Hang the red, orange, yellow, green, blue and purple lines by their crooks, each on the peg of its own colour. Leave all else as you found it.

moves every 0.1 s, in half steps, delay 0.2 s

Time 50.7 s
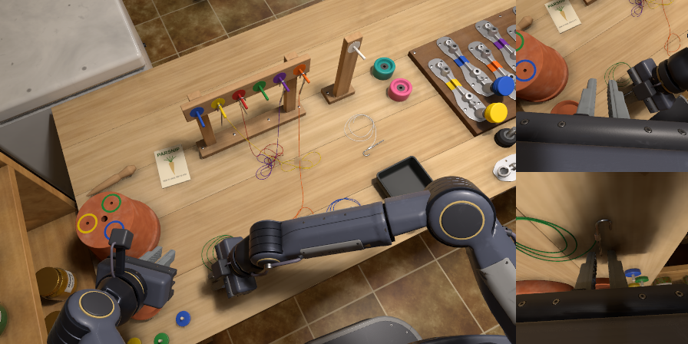C566 R460716279444581483530500405013e567643295 L446669286515582556597500474015e485598195

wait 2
R503482497
R503460500503498500500
R504442504514492498500
R510442513526484495500
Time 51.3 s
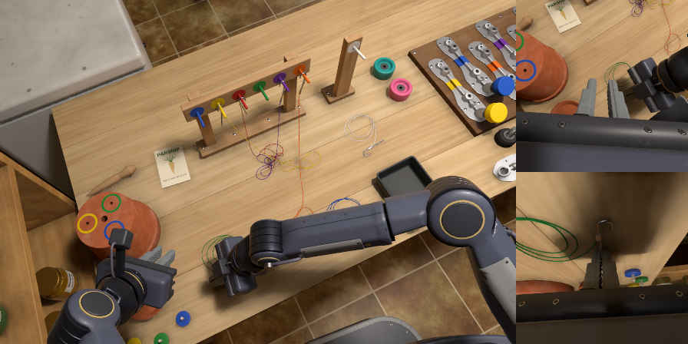C566 R461715280445581483530500405002e567642295 L446669286515582556597500474015e485598195

R514448520530480494500
R518452527531480492500
R522458532531480492500
R525466537531480492500
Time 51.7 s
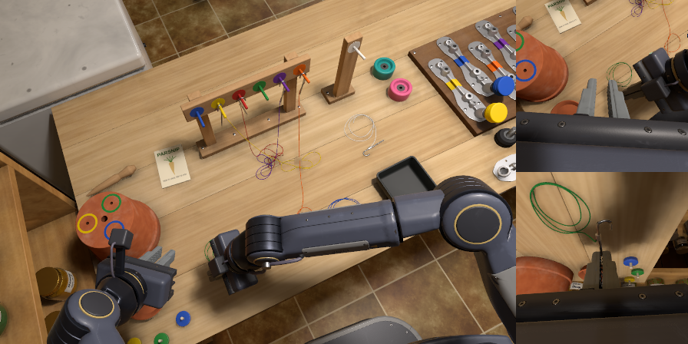C566 R462704282448585490539513409002e568635292 L446669286515582556597500474015e485598195

R526472542530480491500
R527474546530478491500
R529478547530478491500
R530482552530480491500
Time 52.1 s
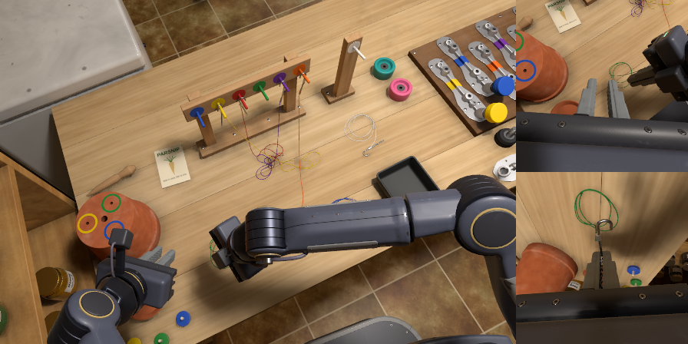C566 R466697290454589502553529420002e571630290 L446669286515582556597500474015e485598195

R531486553531480489500
R533488555531480489500
R534486556530478488500
R533486555530480488500
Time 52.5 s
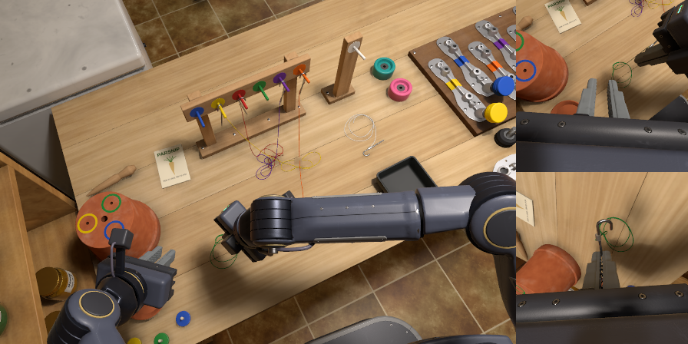C566 R472694300459590515566541437002e573627289 L446669286515582556597500474015e485598195

R533486555530480488500
R533486555530480488500
R534486556530480488500
R533486557530482488500
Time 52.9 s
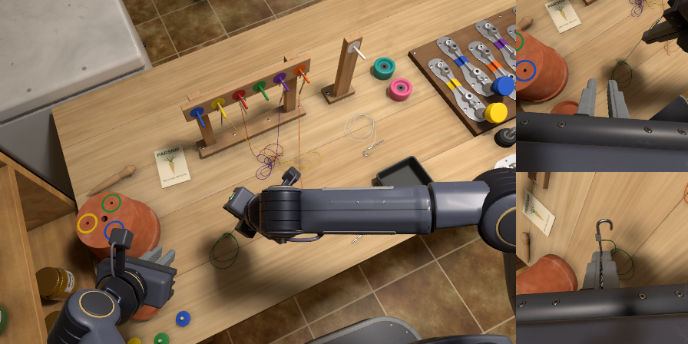C566 R478691312463589528578546458002e577625289 L446669286515582556597500474015e485598195

R533486557530482488500
R531486553529480487500
R533486555530480485500
R531484553530480485500
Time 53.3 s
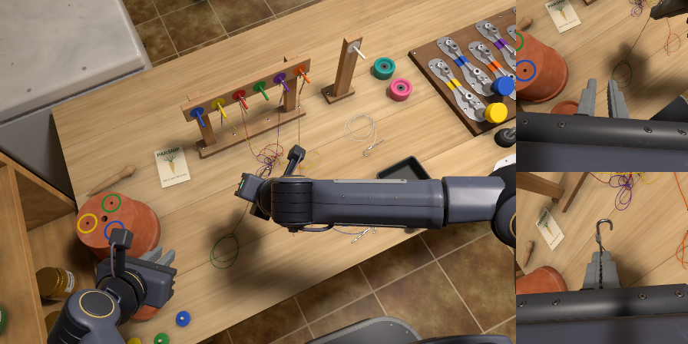C566 R485689324466584542587545479002e581622290 L446669286515582556597500474015e485598195

R528486553530480485500
R527484552529478487500
R524486552527480488500
R523486553529480487500
